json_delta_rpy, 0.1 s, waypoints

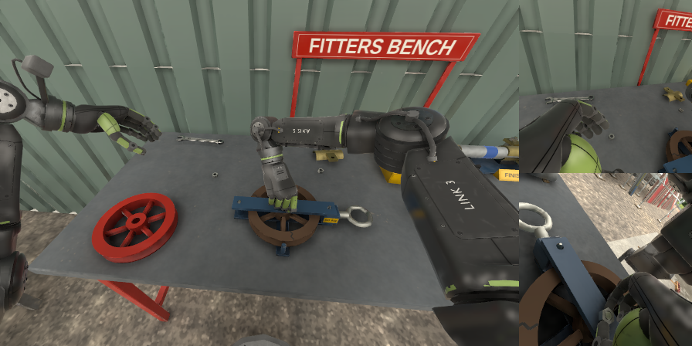R 444 -118 55, -2 2 -100, -96 -26 1, 5, tips 18 32 106, 18 61 108, 6 44 65, -10 41 58, -21 40 52. L 535 212 242, -13 -66 -74, -98 19 0, 58, tips 15 -10 124, 21 -83 125, 4 -83 125, -12 -84 122, -27 -86 109. Base. Head -7 42. Camera 107 -9 495, 74 -9 -67, -12 -99 0

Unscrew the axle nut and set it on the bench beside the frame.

{"right": {"position": {"x": -1.7, "y": -3.0, "z": 0.0}, "rotation": {"roll": -0.4, "pitch": -0.7, "yaw": 49.9}, "grip": 0.00, "thumb": {"thumb_x": 0.5, "thumb_y": 9.3, "thumb_z": -4.6}, "index": {"index_x": 1.9, "index_y": -10.8, "index_z": -5.6}, "middle": {"middle_x": 0.0, "middle_y": 1.0, "middle_z": -2.4}, "ring": {"ring_x": -1.0, "ring_y": 1.2, "ring_z": -1.3}, "little": {"little_x": 0.4, "little_y": 0.4, "little_z": -0.4}}, "left": {"position": {"x": -0.1, "y": 0.2, "z": 0.0}, "thumb": {"thumb_x": 0.1, "thumb_y": 0.3, "thumb_z": 0.0}, "index": {"index_x": 0.0, "index_y": 0.2, "index_z": 0.5}, "middle": {"middle_x": 0.0, "middle_y": 0.1, "middle_z": 0.0}, "ring": {"ring_x": 0.0, "ring_y": 0.2, "ring_z": 0.0}}, "base": {"forward": -0.2, "left": 0.1, "turn_left": 0.0}, "head": {"pan": 0.8, "tilt": 0.4}}
